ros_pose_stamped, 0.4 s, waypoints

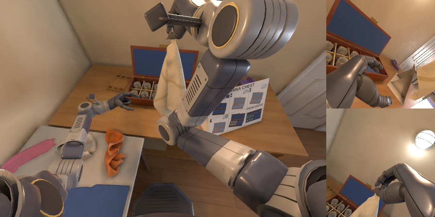R 478 -37 1393, 57 24 -79, 80 3 59, 0, tips 17 45 123, 24 58 125, 5 54 124, -10 43 56, -22 41 51. L 553 145 1010, -23 -96 -17, -97 24 -3, 73, tips 15 -3 124, 24 -90 126, 7 -91 125, -10 -40 66, -21 -39 59. Base. Head -2 53. Camera 108 0 1551, 59 -2 -80, -3 -100 0
right_pose: {position: {x: 0.4781, y: -0.0375, z: 1.3927}, orientation: {x: 0.630, y: 0.704, z: 0.296, w: 0.140}}
right_gripper: {position: 0.0000}
right_thumb: {thumb_x: 0.0172, thumb_y: 0.0446, thumb_z: 0.1227}
right_index: {index_x: 0.0236, index_y: 0.0583, index_z: 0.1253}
right_middle: {middle_x: 0.0052, middle_y: 0.0539, middle_z: 0.1236}
right_ring: {ring_x: -0.0099, ring_y: 0.0432, ring_z: 0.0557}
right_little: {little_x: -0.0216, little_y: 0.0415, little_z: 0.0509}
left_pose: {position: {x: 0.5532, y: 0.1452, z: 1.0104}, orientation: {x: 0.465, y: -0.608, z: 0.406, w: 0.499}}
left_gripper: {position: 0.0725}
left_thumb: {thumb_x: 0.0148, thumb_y: -0.0030, thumb_z: 0.1244}
left_index: {index_x: 0.0241, index_y: -0.0901, index_z: 0.1255}
left_middle: {middle_x: 0.0065, middle_y: -0.0910, middle_z: 0.1250}
left_ring: {ring_x: -0.0098, ring_y: -0.0401, ring_z: 0.0658}
left_little: {little_x: -0.0215, little_y: -0.0388, little_z: 0.0594}
base: {forward: 0.0000, left: 0.0000, turn_left: 0.000}
head: {pan: -0.027, tilt: 0.932}

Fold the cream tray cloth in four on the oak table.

right_pose: {position: {x: 0.4827, y: 0.0002, z: 1.4234}, orientation: {x: 0.589, y: 0.737, z: 0.328, w: 0.050}}
right_thumb: {thumb_x: 0.0182, thumb_y: 0.0679, thumb_z: 0.1111}
right_index: {index_x: 0.0207, index_y: 0.0432, index_z: 0.1196}
right_middle: {middle_x: 0.0054, middle_y: 0.0431, middle_z: 0.1184}
right_ring: {ring_x: -0.0100, ring_y: 0.0434, ring_z: 0.0554}
right_little: {little_x: -0.0212, little_y: 0.0415, little_z: 0.0509}
left_pose: {position: {x: 0.5529, y: 0.1456, z: 1.0107}, orientation: {x: 0.465, y: -0.608, z: 0.406, w: 0.499}}
left_gripper: {position: 0.0724}
left_thumb: {thumb_x: 0.0148, thumb_y: -0.0031, thumb_z: 0.1244}
left_index: {index_x: 0.0241, index_y: -0.0894, index_z: 0.1255}
left_middle: {middle_x: 0.0065, middle_y: -0.0907, middle_z: 0.1250}
left_ring: {ring_x: -0.0098, ring_y: -0.0401, ring_z: 0.0659}
left_little: {little_x: -0.0213, little_y: -0.0388, little_z: 0.0595}
base: {forward: 0.0000, left: -0.0001, turn_left: 0.000}
